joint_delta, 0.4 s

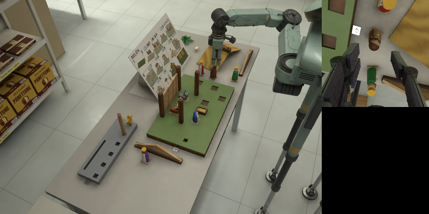R joints 82 100 -71 120 -71 101 -155, 594 -138 133, 0 0 -100, 28 -96 0, 50. Torso joints 603. Base. Camera 247 1063 1142, 34 -58 -74, -89 -44 -7

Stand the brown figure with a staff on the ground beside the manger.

R495492485505486491505500
